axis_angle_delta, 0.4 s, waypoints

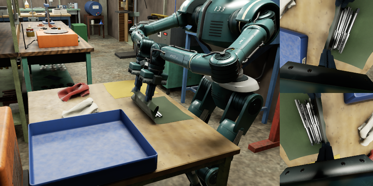R 435 -74 92, 20 0 -98, 98 1 20, 2. L 438 57 94, 22 0 -98, -98 1 -22, 2. Base. Camera 873 958 518, -37 -85 -37, -92 40 2

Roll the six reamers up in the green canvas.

right position: 0.0 -0.1 0.0; rotation: -0.99 0.01 -0.16 0.2; gripper: 0.0
left position: 0.0 0.1 -0.1; rotation: 0.98 0.05 0.20 0.2; gripper: 0.0
base: 0.0 0.0 0.0
